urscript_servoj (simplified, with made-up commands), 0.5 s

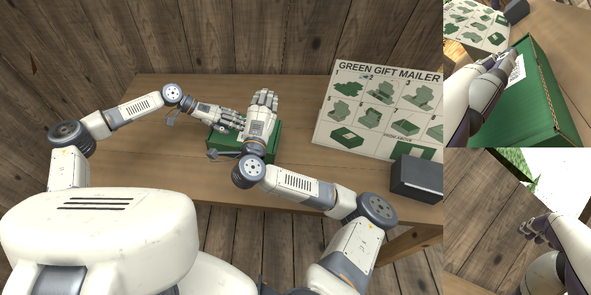R joints 63 30 -67 131 161 93 -111, 568 -72 1029, 85 -2 -53, 53 -2 85, 96, tips 15 -12 123, 21 106 124, 4 106 126, -13 107 121, -27 102 104. L joints 89 39 -93 81 135 -53 -63, 588 72 876, 2 -28 -96, -4 96 -28, 29, tips 55 -104 74, 27 -143 98, 5 -152 104, -17 -143 99, -40 -123 85. Torso joints 560. Base. Camera 62 -140 1533, 56 23 -80, 25 -96 -10
right: servoj([1.1046, 0.5302, -1.1655, 2.2781, 2.8115, 1.6172, -1.9432])
right: rq_move(0)
right: set_thumb([0.015, -0.012, 0.123])
right: set_index([0.021, 0.106, 0.124])
right: set_middle([0.004, 0.106, 0.126])
right: set_ring([-0.013, 0.107, 0.121])
right: set_little([-0.027, 0.102, 0.104])
left: servoj([1.5549, 0.6889, -1.6259, 1.4208, 2.3610, -0.9243, -1.0968])
left: rq_move(179)
left: set_thumb([0.055, -0.104, 0.074])
left: set_index([0.027, -0.143, 0.098])
left: set_middle([0.005, -0.152, 0.104])
left: set_ring([-0.017, -0.143, 0.099])
left: set_little([-0.040, -0.123, 0.085])
set_torso([0.560])
set_base([0.000, 0.000, 0.0000])

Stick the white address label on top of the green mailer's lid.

right: servoj([1.0960, 0.5323, -1.1730, 2.2766, 2.7987, 1.6133, -1.9366])
right: set_index([0.021, 0.105, 0.124])
right: set_middle([0.004, 0.106, 0.125])
right: set_little([-0.028, 0.104, 0.102])
left: servoj([1.5336, 0.9765, -1.5737, 1.5133, 2.3928, -1.0232, -1.1669])
left: rq_move(180)
left: set_index([0.026, -0.142, 0.099])
left: set_middle([0.004, -0.152, 0.103])
left: set_ring([-0.017, -0.144, 0.098])
set_torso([0.565])
set_base([0.000, 0.000, 0.0001])
